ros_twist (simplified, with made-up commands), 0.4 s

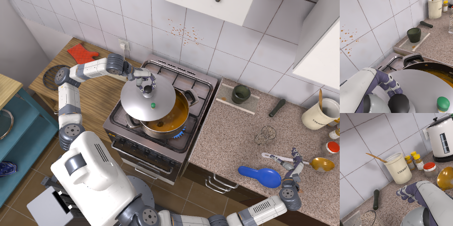R 738 -456 340, 45 79 -42, 88 -48 5, 96, tips 15 -11 123, 21 104 125, 4 105 126, -13 105 121, -28 103 103. L 482 221 401, -5 -34 -94, -99 15 0, 34, tips 15 -22 124, 24 -70 126, 6 -71 125, -10 -43 56, -22 -42 51. Base. Camera 116 -257 1326, 34 29 -89, 72 -69 5

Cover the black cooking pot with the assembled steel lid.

right_twist: {linear: {x: 0.000, y: 0.000, z: 0.000}, angular: {x: 0.00, y: 0.00, z: 0.00}}
right_gripper: {position: 0.096}
right_thumb: {thumb_x: 0.000, thumb_y: 0.000, thumb_z: 0.000}
right_index: {index_x: 0.000, index_y: 0.000, index_z: 0.000}
right_middle: {middle_x: 0.000, middle_y: 0.000, middle_z: 0.000}
right_ring: {ring_x: 0.000, ring_y: 0.000, ring_z: 0.000}
right_little: {little_x: 0.000, little_y: 0.000, little_z: 0.000}
left_twist: {linear: {x: 0.033, y: -0.126, z: -0.004}, angular: {x: -0.04, y: 0.00, z: 0.00}}
left_gripper: {position: 0.019}
left_thumb: {thumb_x: 0.000, thumb_y: 0.000, thumb_z: 0.000}
left_index: {index_x: 0.000, index_y: 0.000, index_z: 0.000}
left_middle: {middle_x: 0.000, middle_y: 0.000, middle_z: 0.000}
left_ring: {ring_x: 0.000, ring_y: 0.000, ring_z: 0.000}
left_little: {little_x: 0.000, little_y: 0.000, little_z: 0.000}
cmd_vel: {linear: {x: 0.000, y: 0.000}, angular: {z: 0.000}}
